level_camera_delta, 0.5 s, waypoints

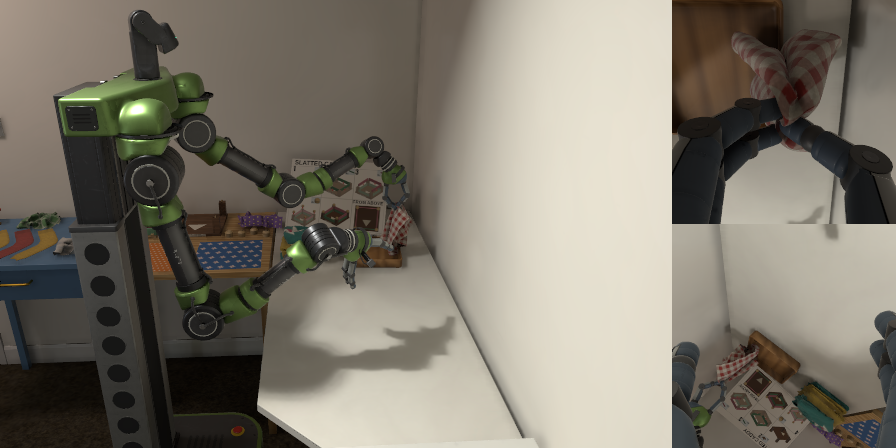R 90 692 1380, 35 77 53, -75 57 -33, 126, tips 0 -75 145, 12 74 147, -12 74 146. L 219 713 1904, 11 99 -1, 99 -11 -11, 0, tips 0 6 142, 12 -6 144, -12 -7 144. Base. Camera 914, 0 38 92, 100 0 0

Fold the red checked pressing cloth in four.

R500500500500500501499t500500500i500500500m500499500 L550505495497504480500t500480488i500515492m500515492 B500500500
